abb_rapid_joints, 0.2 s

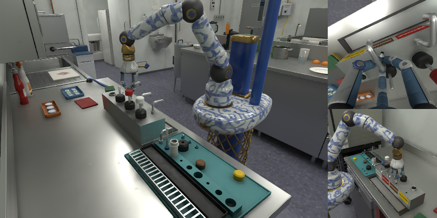R joints 15 29 -42 97 22 63 -91, 381 -333 1058, 1 1 -100, 89 45 2, 4, tips 0 -8 146, 9 6 147, -9 5 146. Torso joints 586. Base. Camera 993 511 1429, -64 -63 -43, -70 72 -1
MoveAbsJ [14.9,28.6,-42.2,97.3,22.3,62.9,-91.2], vmax, fine, tool0;
g_MoveTo 4.0;
Set_thumb [0.0,-8.4,146.5];
Set_index [9.1,5.7,146.7];
Set_middle [-9.3,5.4,145.9];
Set_torso [585.7];
Set_base [0.0,0.0,0.0];

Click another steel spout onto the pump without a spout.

MoveAbsJ [16.3,30.1,-41.1,97.3,23.7,62.5,-92.2], vmax, fine, tool0;
g_MoveTo 1.8;
Set_thumb [0.0,5.8,138.4];
Set_index [-10.0,-6.3,133.6];
Set_middle [7.8,-3.7,134.8];
